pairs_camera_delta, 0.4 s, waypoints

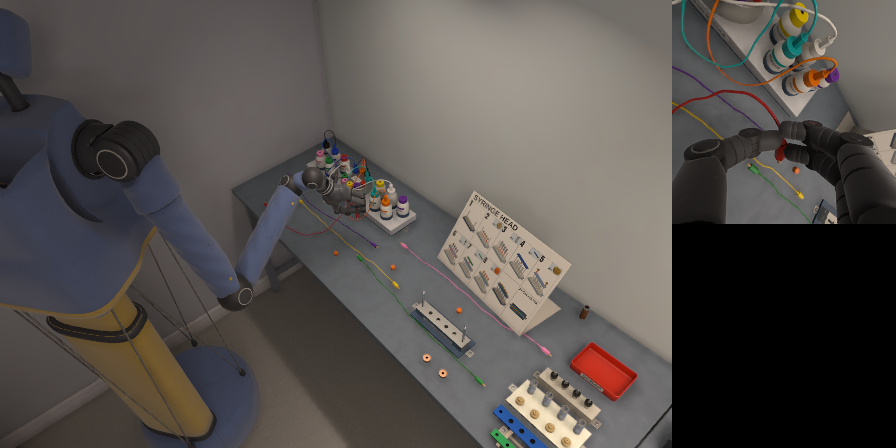R 85 -53 1809, 63 41 66, 77 -29 -56, 0, tips 0 -14 161, 15 3 158, -15 11 161. Base. Camera 1402, -10 -71 -70

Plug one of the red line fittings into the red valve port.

position x=+0 y=-89 z=+42 rotation rx=+18.2 ry=+15.1 rz=+1.1 grip=+1 thumb thumb_x=+0 thumb_y=+18 thumb_z=-13 index index_x=+0 index_y=-9 index_z=-6 middle middle_x=+0 middle_y=-17 middle_z=-9
